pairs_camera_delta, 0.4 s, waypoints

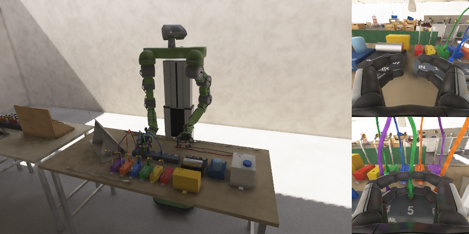R -248 217 1442, -24 46 -85, -97 -5 25, 0, tips 19 -7 128, 18 7 130, -18 12 129, -18 -12 129. L 52 197 1437, -22 45 -87, -97 -4 23, 26, tips 19 21 131, 18 -21 131, -18 -21 131, -18 22 131. Base. Camera 827, -3 -93 -38

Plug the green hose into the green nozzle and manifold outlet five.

R: position x=-1 y=+2 z=+4 rotation rx=+0.7 ry=-0.3 rz=+0.1 thumb thumb_x=+0 thumb_y=+16 thumb_z=-11 index index_x=+0 index_y=-27 index_z=-22 middle middle_x=+0 middle_y=-26 middle_z=-20 ring ring_x=+0 ring_y=+27 ring_z=-19 | L: position x=-1 y=+1 z=-1 rotation rx=+0.1 ry=+0.0 rz=+0.0 grip=-1 index index_x=+0 index_y=+0 index_z=+0 middle middle_x=+0 middle_y=+1 middle_z=+0 ring ring_x=+0 ring_y=+1 ring_z=+0 | base forward=+0 left=+0 turn_left=+0.0
